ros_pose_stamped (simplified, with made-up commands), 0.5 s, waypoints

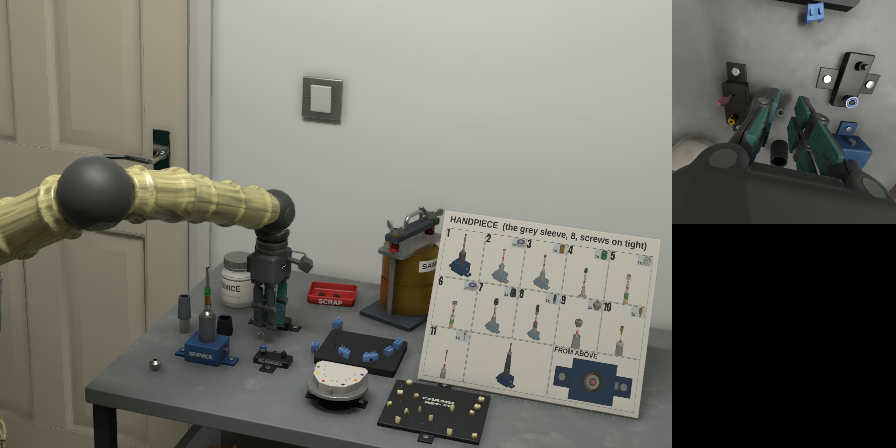R 755 -148 54, -1 0 -100, -57 -82 1, 23. Base. Camera 561 -1902 896, 17 93 -34, 99 -16 5
pose: {position: {x: 0.7546, y: -0.1477, z: 0.0544}, orientation: {x: 0.954, y: -0.300, z: -0.002, w: 0.002}}
gripper: {position: 0.0227}
base: {forward: 0.0000, left: 0.0000, turn_left: 0.000}

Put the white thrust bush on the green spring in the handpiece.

pose: {position: {x: 0.7540, y: -0.1475, z: 0.0215}, orientation: {x: 0.954, y: -0.301, z: -0.001, w: 0.001}}
base: {forward: -0.0001, left: 0.0000, turn_left: -0.001}
